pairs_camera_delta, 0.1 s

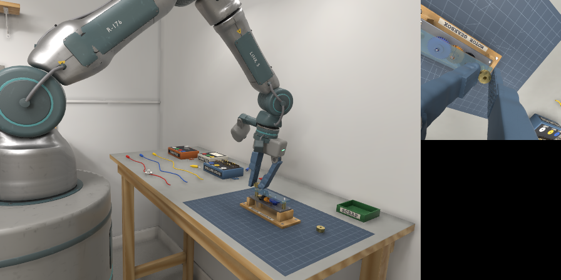R 131 126 858, -18 94 27, -75 -31 59, 18. Base. Camera 344, 4 -98 -17

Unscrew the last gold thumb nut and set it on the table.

position x=-1 y=+0 z=-4 rotation rx=+1.8 ry=-31.7 rz=-5.4 grip=-18 | base forward=+0 left=+0 turn_left=+0.0
